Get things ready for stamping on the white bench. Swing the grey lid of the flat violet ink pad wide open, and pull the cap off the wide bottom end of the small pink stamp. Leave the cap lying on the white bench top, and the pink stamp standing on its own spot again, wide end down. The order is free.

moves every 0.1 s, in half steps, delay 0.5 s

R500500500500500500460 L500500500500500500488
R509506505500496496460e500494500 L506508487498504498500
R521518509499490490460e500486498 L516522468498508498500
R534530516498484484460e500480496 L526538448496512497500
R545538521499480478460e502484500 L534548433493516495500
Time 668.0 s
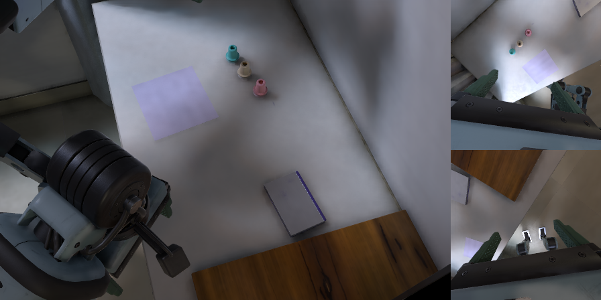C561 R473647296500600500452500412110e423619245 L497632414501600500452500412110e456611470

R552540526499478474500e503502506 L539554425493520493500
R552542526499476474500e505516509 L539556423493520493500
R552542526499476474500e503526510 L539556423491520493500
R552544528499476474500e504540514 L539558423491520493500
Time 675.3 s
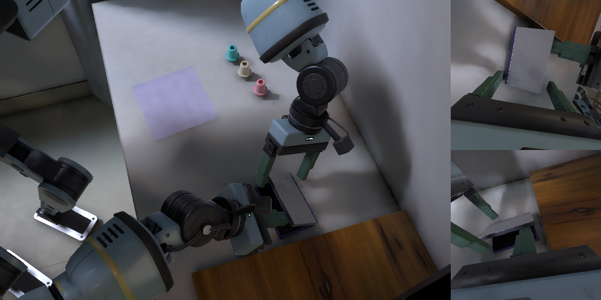C561 R529693323575563522528500404000e426644269 L528693344475587458415459467092e494613419

R451480482e480504436 L538502511
R443474479 L540518517
R439472477 L538524517500500500505
R449474480 L532526516
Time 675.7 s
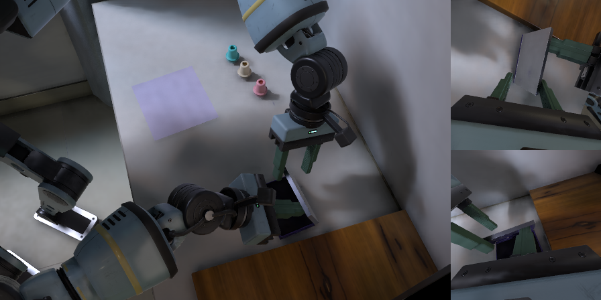C561 R536688326585550518521500402000e426647275 L534688345489592462410475465047e493608420

R462482487 L524528513500500500509
R479490495 L515526510
L509522507
L504518503
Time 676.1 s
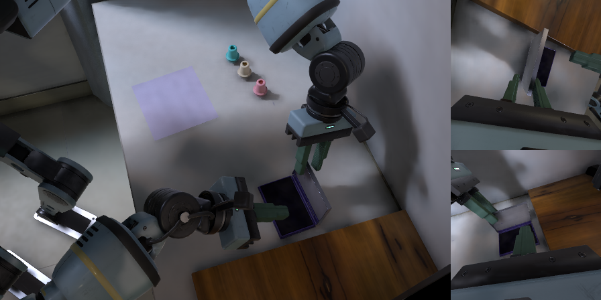C561 R526683322585550518521500402000e422649263 L542688347489592463409475465028e494610416

L504512501500500500518
L506502503
L513492506
hold
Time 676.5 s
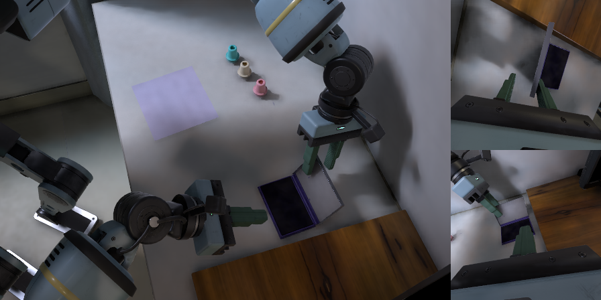C561 R518679319585550518521500402000e417650255 L547693350489592463410475465042e495615412

hold
L500500500
hold
L500496502
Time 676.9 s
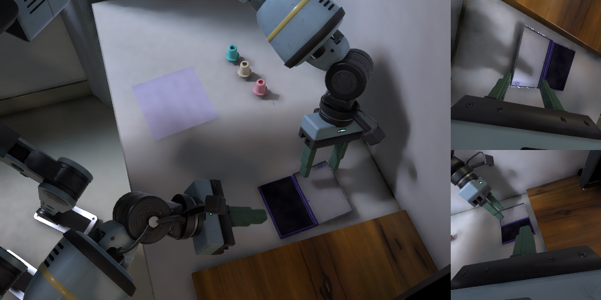C561 R518679319585550518521500402000e417650255 L548696351489592463410475465060e495617411

L495480509
L487464524502500498500
L472458552507506495500
L455462578513512494500
L449474593519514494500
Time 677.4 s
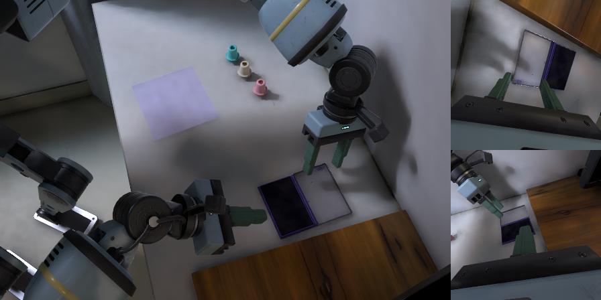C561 R518679319585550518521500402000e418650255 L549695351489592463410475465060e495617410

L446484599521514491500
L446492599521516491500
R500500500 L446496599521516493500
L446500599521516493500
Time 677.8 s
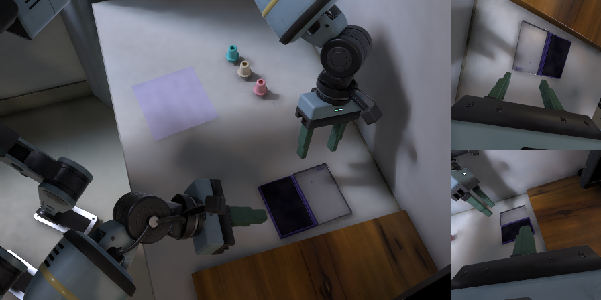C561 R518679319585550518521500402000e418650255 L545688360490594467408479467060e493611419

L448504597521516491500e449510575
L456508584517514494500
L466510565514510496500
L479508539510506497500
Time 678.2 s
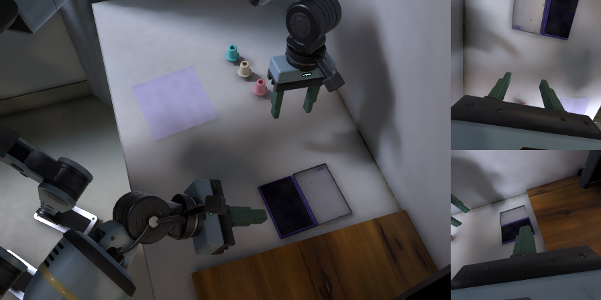C561 R518679319585550518521500402000e417650255 L533685381494598482404490475060e486603438

L488506520506504499500
L497504506
hold
hold
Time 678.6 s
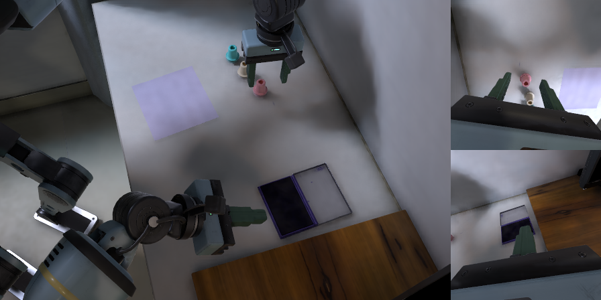C561 R518679319585550518521500402000e418650255 L524685398499600494401498484060e475604454

L500500500
L500504500500500500478
L502520502
L502536502
